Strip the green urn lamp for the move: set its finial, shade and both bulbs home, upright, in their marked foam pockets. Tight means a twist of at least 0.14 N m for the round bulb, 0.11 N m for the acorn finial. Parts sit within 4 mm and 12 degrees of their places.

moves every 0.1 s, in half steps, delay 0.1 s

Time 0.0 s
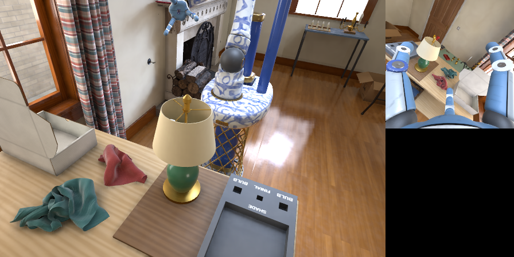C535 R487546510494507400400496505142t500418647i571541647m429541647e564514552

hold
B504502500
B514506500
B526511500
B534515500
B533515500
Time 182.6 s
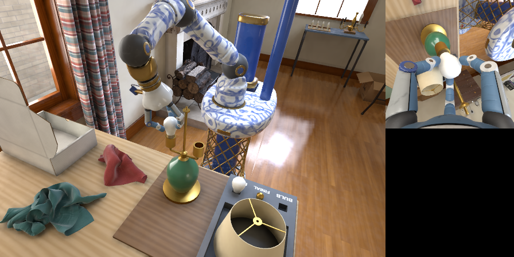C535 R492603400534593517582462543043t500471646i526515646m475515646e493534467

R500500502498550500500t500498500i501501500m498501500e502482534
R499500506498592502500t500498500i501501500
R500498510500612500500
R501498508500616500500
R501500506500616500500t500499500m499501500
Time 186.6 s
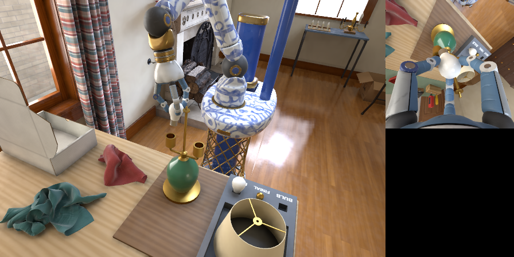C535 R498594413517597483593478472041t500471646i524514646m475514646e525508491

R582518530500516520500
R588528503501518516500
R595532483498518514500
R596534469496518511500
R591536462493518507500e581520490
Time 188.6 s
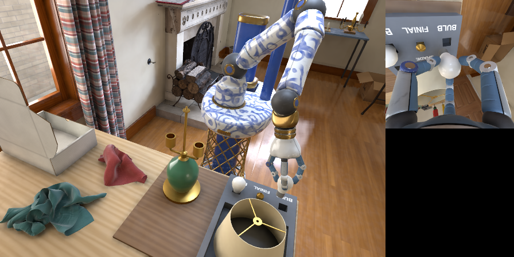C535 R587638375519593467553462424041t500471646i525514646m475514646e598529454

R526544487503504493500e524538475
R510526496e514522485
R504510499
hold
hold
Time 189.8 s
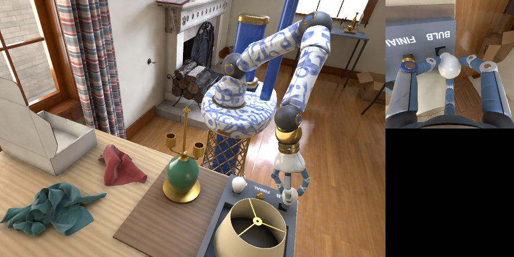C535 R589646373521592468551462423041t500471646i525514646m475514646e603536450

R496508501e506508497
R500508500
R500506500
R500504500
R500504500
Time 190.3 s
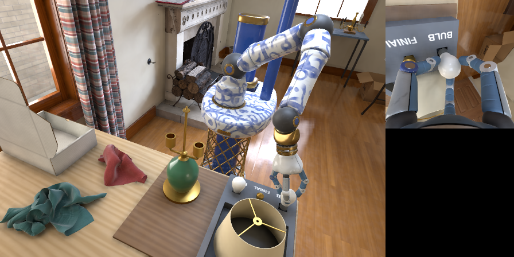C535 R589648373521592468551462423041t500471646i525514646m475514646e604538449

R500504500
R498504500
R500506500
R500508500
R500508500i493493497m509493496
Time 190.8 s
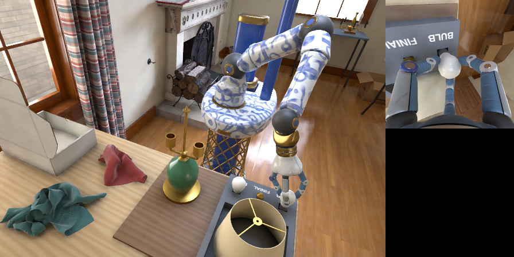C535 R589649373521592468551462423041t500471646i525514646m475514646e604539449

R500510500
R500510500
R500508500
R500508500
R500508500
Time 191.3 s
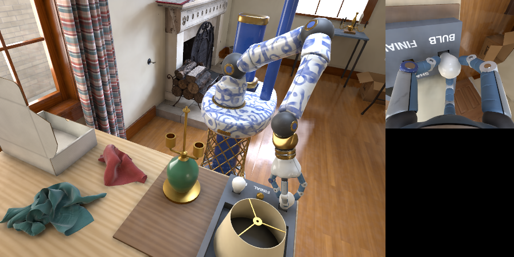C535 R589652373521593468551462423041t500471646i525514646m475514646e604540448

R500506500
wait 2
Rt500508497i494495497m507494497
Rt500503499i497498499m503497499
Rt500499500i501500500m499500500
Rt500499500i501501500m499501500
R497490505t500499500i502501500m499501500
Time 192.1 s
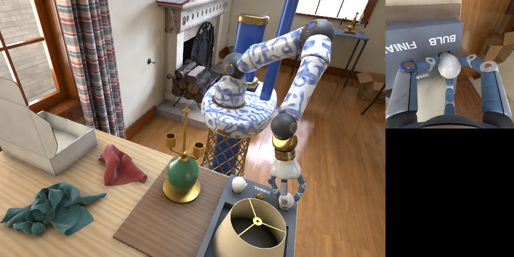C535 R589653373521593468551462423045t500469647i526514646m474515646e604541447

R494476509498500500500t500498500i502501500m498501500
R489456518494500501500t500495500i504502500m496502500
R486438527490500502500t500490500i508505500m491505500
R486420537480502501500t500486500i512508501m487508501
R486414545470504503500t500484500i515509501m484509501e466418593
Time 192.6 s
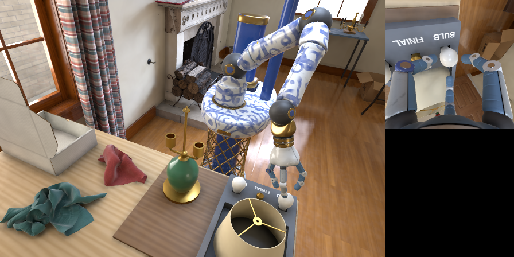C535 R585637380519588457551454427069t500456647i536521647m463521647e601529458

R486426545472506503500t500488500i512507500e461428590
R486444537478504504500e466448573
R491470520488502502500
R497490507
hold
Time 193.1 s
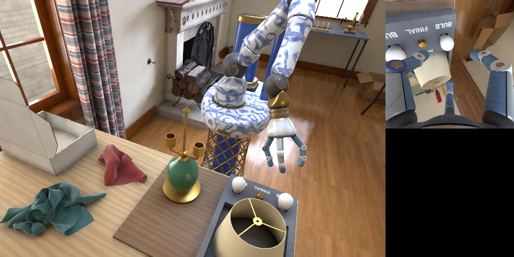C535 R583627386517582445550445433090t500447647i546526647m454526647e594517474

hold
hold
hold
hold
hold
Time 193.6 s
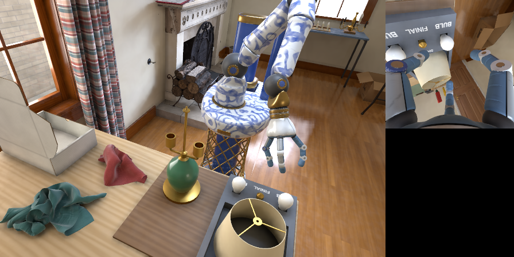C535 R583627386516582446550445433090t500447647i546526647m454526647e595517474

hold
hold
hold
hold
hold
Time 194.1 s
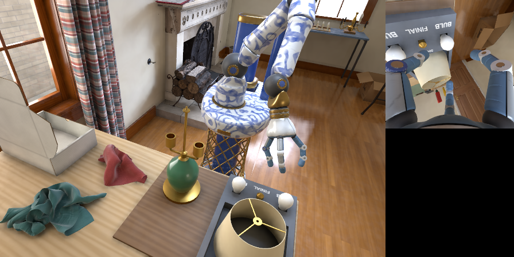C535 R583627386516582446550445433090t500447647i546526647m454526647e595517474

hold
hold
hold
hold
hold
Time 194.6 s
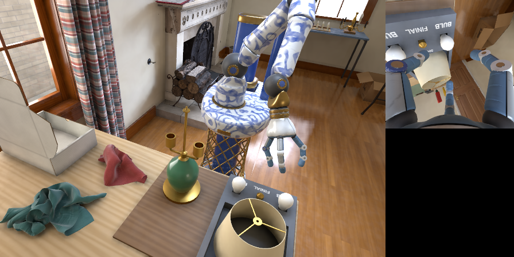C535 R583627386516582446550445433090t500447647i546526647m454526647e595517474

hold
hold
hold
hold
hold
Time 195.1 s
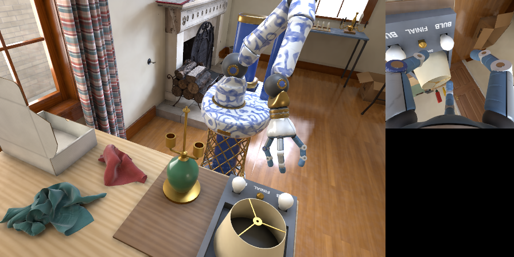C535 R583627386516582446550445433090t500447647i546526647m454526647e595517474

done
